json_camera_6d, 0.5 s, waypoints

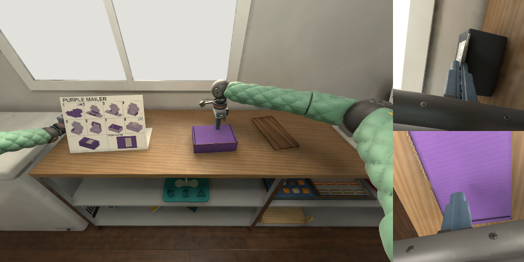R 113 -21 832, 1 80 60, -6 -59 80, 0. L -726 -94 987, 31 -56 77, -2 80 60, 0. Base. Head 0 40. Camera 1479, 0 -76 -65
{"right": {"position": [0.113, -0.021, 0.832], "rotation": [-0.998, 0.044, -0.046, -0.063, -0.594, 0.802], "gripper": 0.000}, "left": {"position": [-0.726, -0.094, 0.987], "rotation": [0.950, 0.204, -0.234, -0.025, 0.801, 0.598], "gripper": 0.000}, "base": [0.000, 0.000, 0.000], "head": [-0.001, 0.699]}

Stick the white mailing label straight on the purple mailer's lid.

{"right": {"position": [0.091, -0.081, 0.856], "rotation": [-0.998, 0.046, -0.046, -0.065, -0.667, 0.742], "gripper": 0.001}, "left": {"position": [-0.734, -0.096, 0.958], "rotation": [0.950, 0.206, -0.233, -0.027, 0.801, 0.599], "gripper": 0.000}, "base": [0.000, 0.000, -0.002], "head": [0.002, 0.699]}
